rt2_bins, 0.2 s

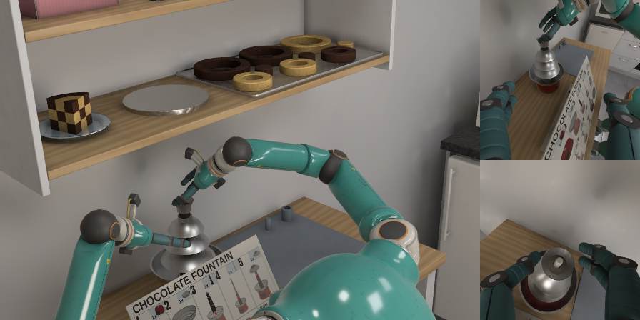R 578 -56 1217, 74 18 -65, 41 -89 21, 56, tips 0 -38 146, 12 36 147, -12 36 147. L 385 181 1254, 35 -75 -56, -91 -42 0, 126, tips 0 75 145, 12 -74 147, -12 -74 147. Base. Camera -709 924 2002, 67 -62 -40, -69 -72 -4

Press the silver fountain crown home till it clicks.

0 128 128 123 128 128 128 126 128 128 128 128 128 128 128 128 128 128 128 128 128 128 128 0 128 128 128 128 128 128 128 128 128 128 128 128
